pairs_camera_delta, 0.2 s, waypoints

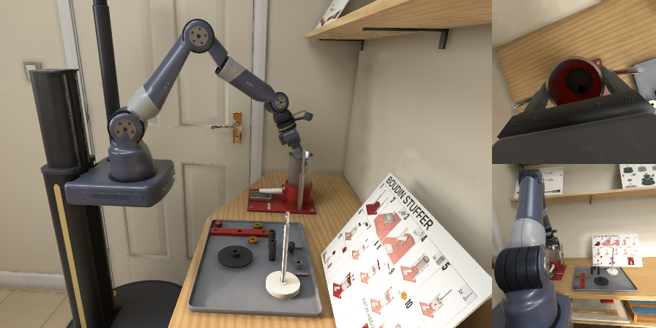R 208 -23 1168, 45 86 25, -10 33 -94, 95. Base. Camera 546, 2 -94 -33

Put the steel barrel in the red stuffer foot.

position x=+0 y=+5 z=+2 rotation rx=-0.1 ry=+0.0 rz=+0.0 grip=-10 | base forward=+0 left=+0 turn_left=+0.0
